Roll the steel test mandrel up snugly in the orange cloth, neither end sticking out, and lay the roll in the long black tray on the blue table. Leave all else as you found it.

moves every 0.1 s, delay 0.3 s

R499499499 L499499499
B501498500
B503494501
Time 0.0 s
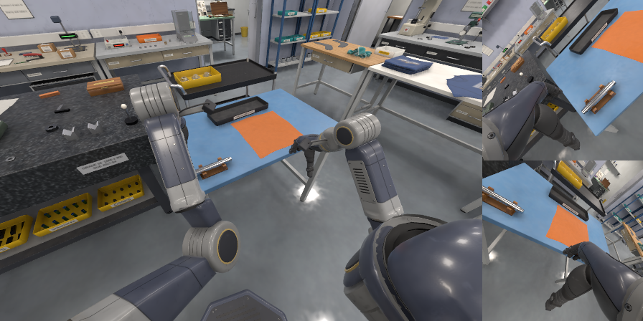C546 R556610357500600500470500595096t515488623i521606624m504606625r487607622l472604602e598612287 L460592356500600500530500405096t515512623i521394624m504394625r487393622l472396602e490594282

L500500499 B507487503
B511480504
B514474505
B517469507
B520464508
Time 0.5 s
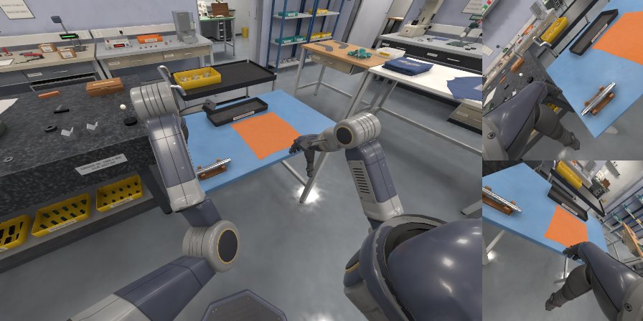C546 R557609357500600500470500595096t515488623i521606624m504606625r487607622l472604602e598612287 L460591356500600500530500405096t515512623i521394624m504394625r487393622l472396602e490594282

B523459509
B525454510
B527449511
R501500499 B530446511
B532443512
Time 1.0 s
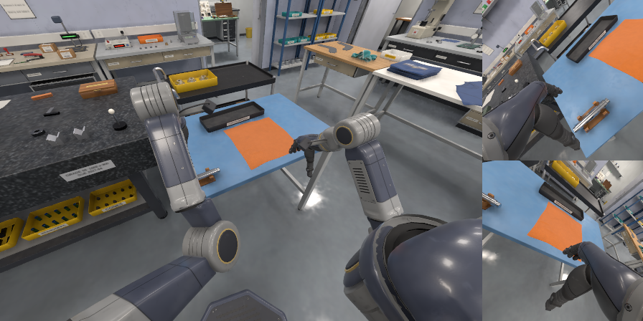C546 R556610357500600500470500595096t515488623i521606624m504606625r487607622l472604602e598612288 L460592356500600500530500405096t515512623i521394624m504394625r487393622l472396602e490594282

B532441512
B533439513
B534438513
B534438513
B534439513
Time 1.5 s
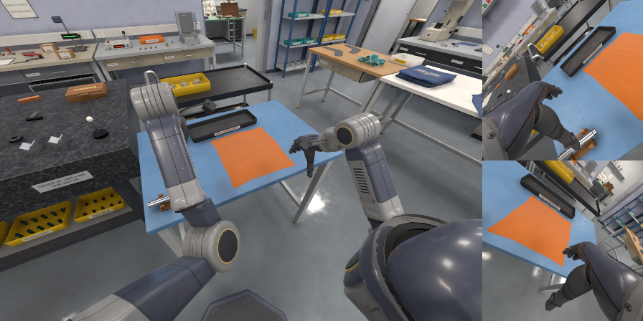C546 R556610357500600500470500595096t515488623i521606624m504606625r487607622l472604602e595612284 L460592356500600500530500405096t515512623i521394624m504394625r487393622l472396602e488594279

B534439513
B533441513
B531443512
B530446512
B528449511
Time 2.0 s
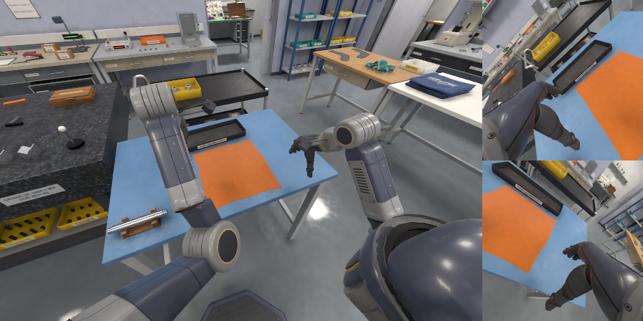C546 R556610357500600500470500595096t515488623i521606624m504606625r487607622l472604602e595612284 L459592356500600500530500405096t515512623i521394624m504394625r487393622l472396602e487594279

B525454510
B523458509
B520463508
L499499498 B517468506
B514474505
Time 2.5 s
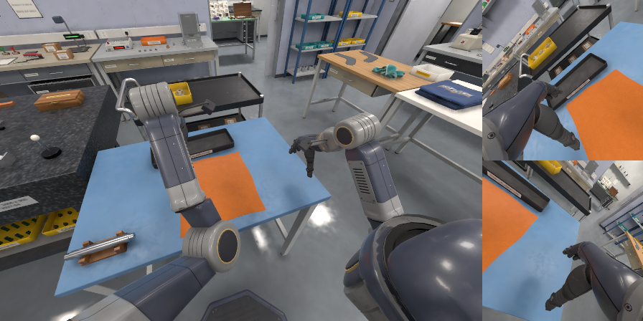C546 R556610356500600500470500595096t515488623i521606624m504606625r487607622l472604602e596612285 L459592355500600500530500405096t515512623i521394624m504394625r487393622l472396602e488594279

B511481504
B507487503
B504493502
hold
hold
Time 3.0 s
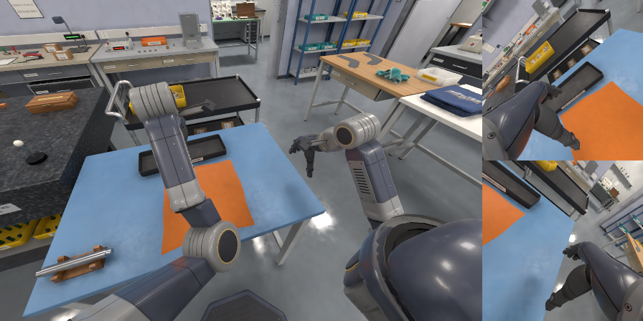C546 R556610356500600500470500595096t515488623i521606624m504606625r487607622l472604602e596612286 L459592355500600500530500405096t515512623i521394624m504394625r487393622l472396602e489594280

hold
hold
hold
R498500499
R490501496501499499500e500499501
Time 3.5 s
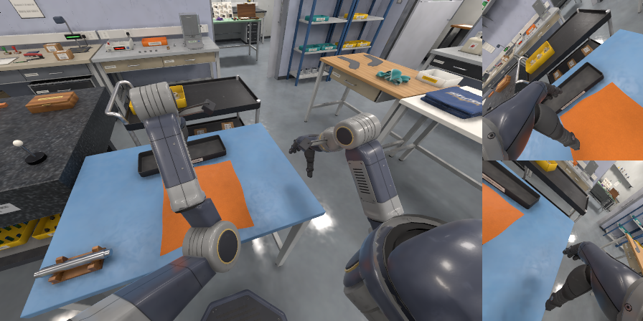C546 R556610357500600500470500595096t515488623i521606624m504606625r487607622l472604602e598612288 L460591356500600500530500405096t515512623i521394624m504394625r487393622l472396602e490594282

R477503491501497499500e502498501
R464506486502495499500e502497502
R455510479502493499500e502496502
R451512472502491500500e503496503
R453512467501491501500e503496503
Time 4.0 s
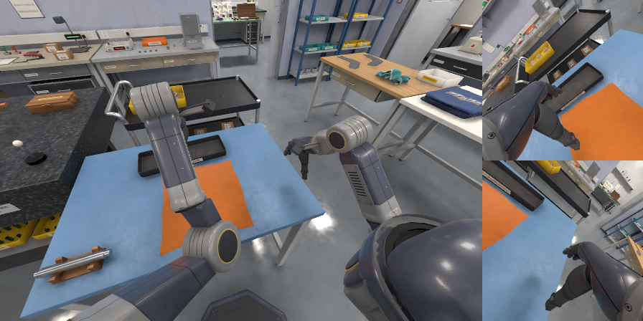C546 R547612354501600502466499594096t515488623i521606624m504606625r487607622l472604602e598611288 L460592356500600500530500405096t515512623i521394624m504394625r487393622l472396602e490594282

R460510467500492502500e502496503
R471507473500493503500e501497501
R484504483e501499500
R494502493499498501500
R498500498
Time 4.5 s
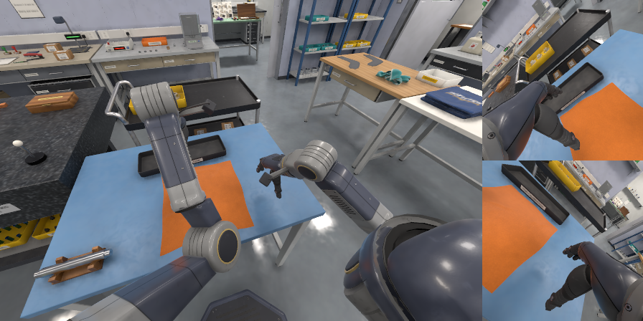C546 R526617339500600504453497588096t515488623i521606624m504606625r487607622l472604602e599609289 L460592356500600500530500405096t515512623i521394624m504394625r487393622l472396602e490594282

R500499499500500500500
R500499499
hold
L498498499501500500500
L496495499502499500500
L493490499505499500500e494502503
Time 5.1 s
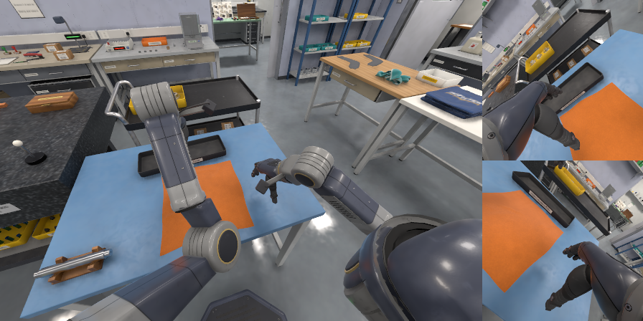C546 R523618336498600503451496587096t515488623i521606624m504606625r487607622l472604602e600609289 L460592356500600500530500405096t515512623i521394624m504394625r487393622l472396602e490594282

L490485500507499499500e491504504
L486481501509498499500e488503506
L484477501511498499500e485504507
L482475500512498499500e482506507
L482476500511497499500e479505508
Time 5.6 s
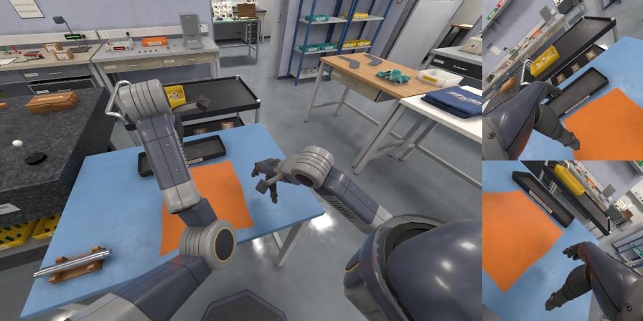C546 R523618336498600503451496587096t515488623i521606624m504606625r487607622l472604602e600609289 L456587357500600508531508405096t515512623i521394624m504394625r487393622l472396602e488595283

L482478501509497499500e475503510
L482480501508498499500e472504510
L481482501508498498500e469504509
L480484500507498498500e466504508
L480486498506498498500e463505506
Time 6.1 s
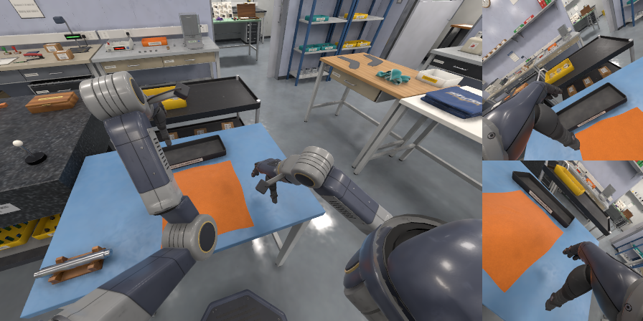C546 R523618336498600503451496587096t515488623i521606624m504606625r487607622l472604602e600609289 L447574358500596527536525410096t515512623i521394624m504394625r487393622l472396602e477597287

L481488497505498498500e461504504
L481491496504499499500e459504502
L480495495502499499500e457504499
L480499493e455504496
L481503491500500498500e454504492
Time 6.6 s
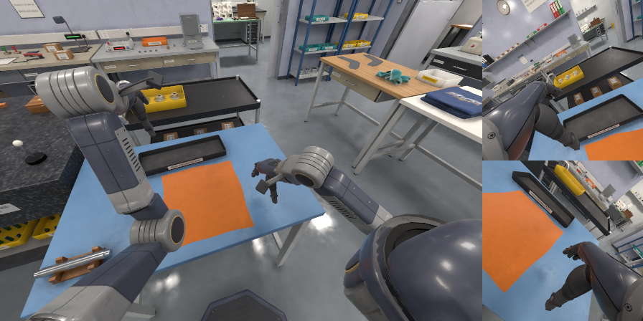C546 R523618336498600503451496587096t515488623i521606624m504606625r487607622l472604602e600609289 L437566359502592538540534415096t515512623i521394624m504394625r487393622l472396602e458599291

L481508489498500498500e454504488
L481514487496499498500e455503484
L481520485494499497500e455504479
L481525482492499496500e455503475
L480529478490498496500e458503472
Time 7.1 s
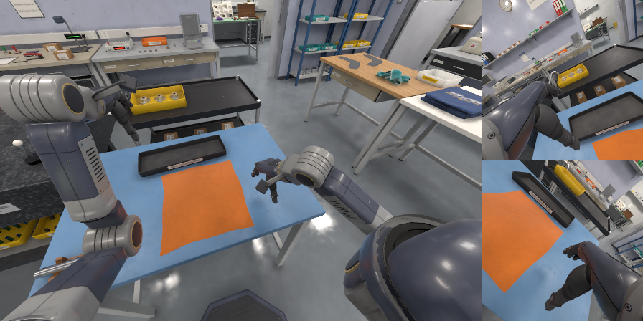C546 R524618336498600503451496587096t515488623i521606624m504606625r487607622l472604602e600609289 L427568355503593537542533415096t515512623i521394624m504394625r487393622l472396602e434601287

L478532475489498496500e461503468
L477532473489498496500e464503465
L475530470490499497500e468503462
L473528467491500499500e472504459
L472525466493500500500e477505457
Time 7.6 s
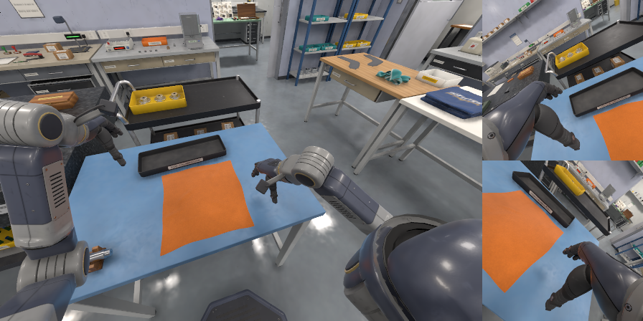C546 R524618336498600503451496587096t515488623i521606624m504606625r487607622l472604602e600609289 L415586341509598519547513413096t515512623i521394624m504394625r487393622l472396602e407604268

L472522466495501502500e482506456
L474519466497503503500e487506456
L476516466498504504500e491506457
L478514467498504504500e495506458
L482513468499504504500e499505459
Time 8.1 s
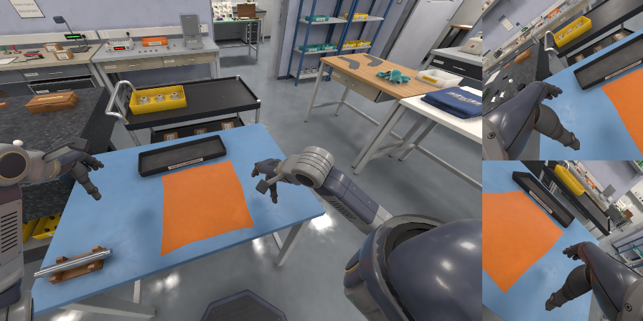C546 R524618337498600503451497587096t515488623i521606624m504606625r487607622l472604602e600609289 L401599325508599508546503411096t515512623i521394624m504394625r487393622l472396602e397606249

L485512469499504504500e502505460
L488512469499504503500e505505463
L491510471500504502500e507505465
L494509474501504502500e509505468
L496508476e510504471
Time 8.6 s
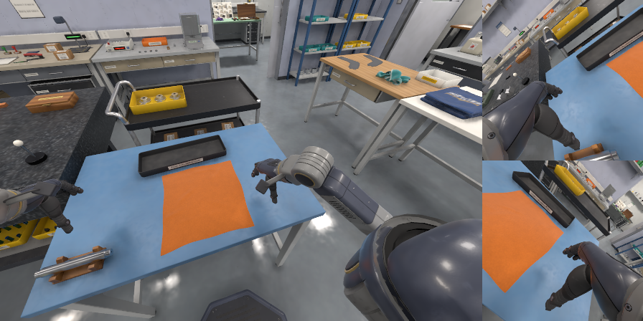C546 R524618337498600503451497587096t515488623i521606624m504606625r487607622l472604602e600609289 L391607307502600505539504408096t515512623i521394624m504394625r487393622l472396602e395610226

L498507477500502501500e511503474
L500506479501503501500e512503477
L500505482501503501500e511503479
L501504484501502501500e511503482
L502503486501502501500e511503485
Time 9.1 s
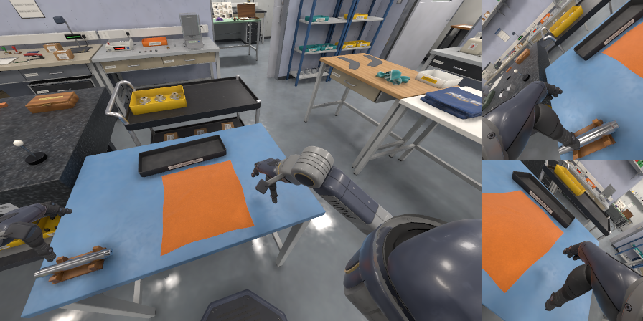C546 R524618337498600503451497587096t515488623i521606624m504606625r487607622l472604602e600609289 L388612294499600506533506406096t515512623i521394624m504394625r487393622l472396602e401612209

L502502488e509502487
L502502490501501500500e508501489
L502501492502501500500e508502491
L501500494e506501493
L501500495
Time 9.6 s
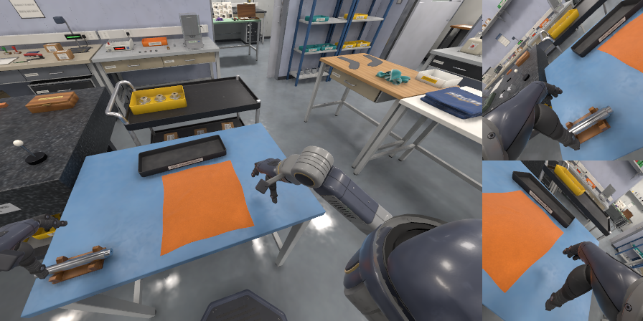C546 R524618337498600503451497587096t515488623i521606624m504606625r487607622l472604602e600609290 L389614287497600508529509405096t515512623i521394624m504394625r487393622l472396602e407614199

L501500497500501501500
hold
L501500499500500500500
hold
hold
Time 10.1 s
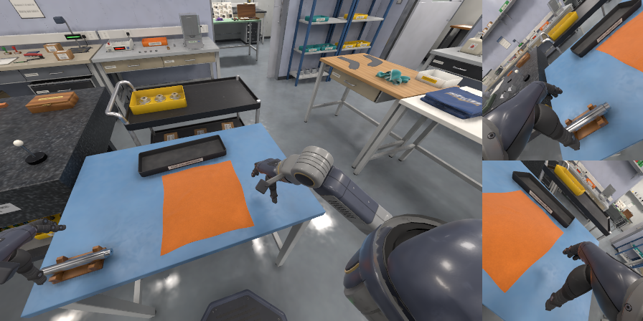C546 R524618337498600503451497587096t515488623i521606624m504606625r487607622l472604602e600609290 L389614284497599510528511405096t515512623i521394624m504394625r487393622l472396602e410615196

hold
hold
L500499499
hold
L501499498
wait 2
R500516499t500501501i500499501m500498500r500498500l500499501 L500516500t500499500i500501500m500502500r500502500l500501501e520518508
R500530499t500510501i500490501m500490500r500490500l500493504 L500531500t500490501i500510501m500510500r500510500l500507504e541536521
R501522499t500512501i500487501m500488500r500488500l500492504 L501523500t500488501i500513501m500512500r500512500l500508504e533527519
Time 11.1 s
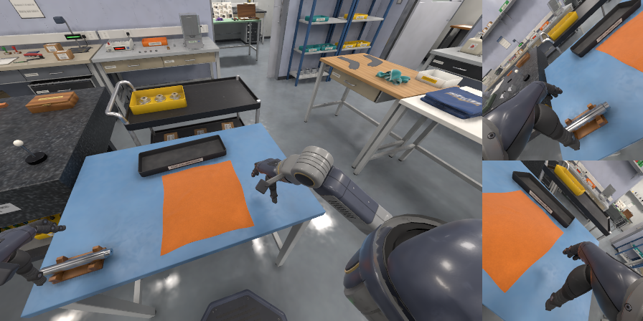C546 R524618337498600503451497587096t515488623i521606624m504606625r487607622l472604602e600609290 L389614284497599510528510405096t515512623i521394624m504394625r487393622l472396602e411615196

R501507499t500514501i500487500m500488500r500488500l501492504 Lt500486501i500513501m500512500r500512500l501508504
Rt500513500i500488500m500488500r500488500l501492503 Lt500487500i500512500m500512500r500512500l501508503
Rt500505500i500498500m500499500r500494500l500493503 Lt500488500i500511500m500512500r500512500l500508503
Rt501521499i500490500m500494500r500494500l500493502 Lt500498500i500499500m500503500r500506500l500507502
Rt500502500i500499500m500499500 Lt500487500i500505500m500503500r500505500l500508501
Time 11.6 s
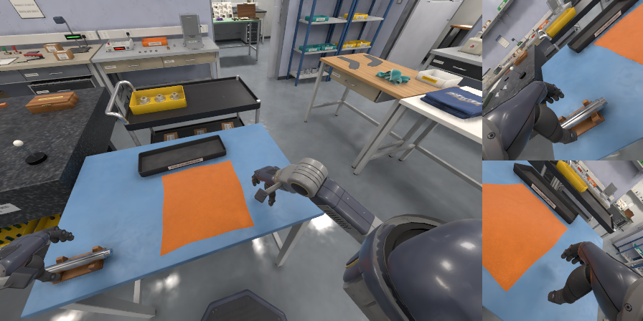C546 R523627337498600503451497587074t515503625i521590625m504592625r488592622l472595607e599614282 L389623284497599510528510405074t515497625i521410626m504408625r488407622l472405607e422625202

Rt501518498i500489499m500493499 Lt500498500i500504500m500504500l500503500
R501499498t499493500i500501500m500497500 Lt500497500i500503500r500504500l500503500
Ri500502500 L500500499t500493499i500504500r500502500l500502500
Lt501476495i500512498m500505499
Rt500496500 Lt500494499i500505499m500503499
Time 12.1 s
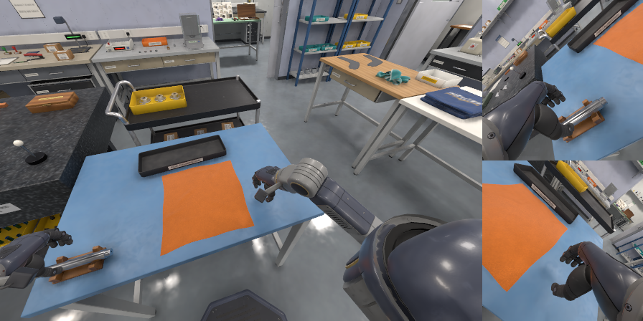C546 R523627337498600503451496587047t516520624i521579625m504585625r488585622l473587610e599614282 L389623284497599510528510405052t515485625i521419626m504418625r488418622l472416609e422625202

Lt500510501i500497500m500500501
Lm500498501
hold
L500502499e505504504
L500510498e519513513
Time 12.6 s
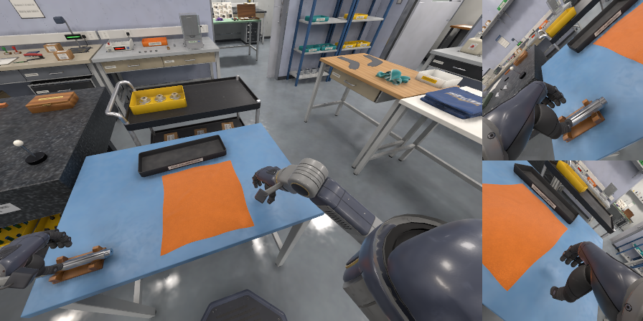C546 R524627336498600503451496587059t515510624i521583625m504584625r488584622l473587610e600614282 L389623284497599510528510405043t515480624i521423625m504421625r488420622l473418610e422625202

L499518498501501500500e530518520
L499522498e535518523
L499523499e533514523
L500520500e527509521
L500515500e521506517
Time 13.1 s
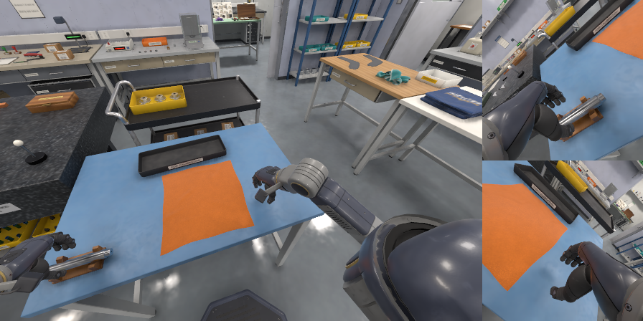C546 R523627336498600503451496587059t515510624i521583625m504584625r488584622l473587610e600613282 L389629284497599511527511404050t515486624i521421625m504420626r488420622l473418610e430629207

L500511500e514503512
L500508500e509502508
Le504501504
hold
L500500499
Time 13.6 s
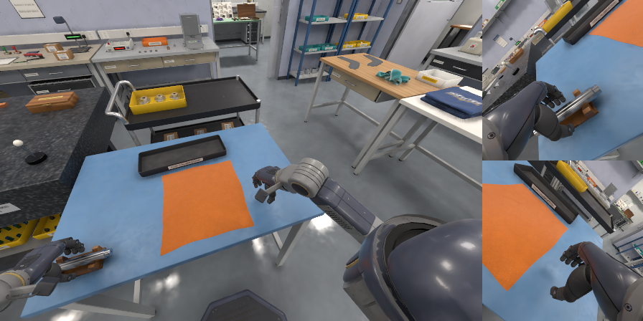C546 R523627336498600503451496587059t515510624i521583625m504584625r488584622l473587610e599613282 L388638284497599511527511404050t515486624i521421625m504420626r488420622l473418610e444634217

hold
Lt500494500i500505500m500506500r500505500l500503500
hold
Lt500494500i500505500m500506500r500505500l500503500
Lt499500500i500505500m500506500r500505500l500503500
Lt500501500i500505500m500506500r500505500l500503500
Li500505500m500506500r500505500l500503500
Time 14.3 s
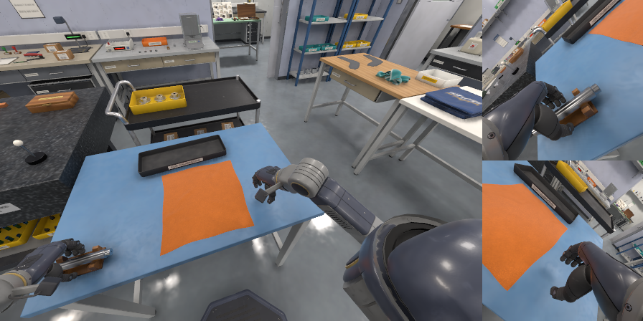C546 R523626336498600503451496587059t515510624i521583625m504584625r488584622l473587610e599613282 L388638284497599511527511404043t515483624i521425625m504425626r488424622l472420610e445635218

Li500505500m500506500r500505500l500504500
Li500505500m500506500r500505500
Li500505500m500506500r500505500l500504500
Li500505500m500506500r500505500l500504500
Li500505500m500501499r500505500l500499500
